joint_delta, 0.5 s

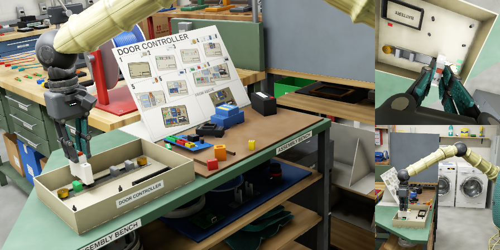R joints 127 -16 27 62 -14 -65 36, 868 178 106, 1 0 -100, 4 100 0, 18. Torso joints 540. Camera -14 570 487, 72 -59 -35, -66 -75 -10

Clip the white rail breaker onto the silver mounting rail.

R492497496504500512501483
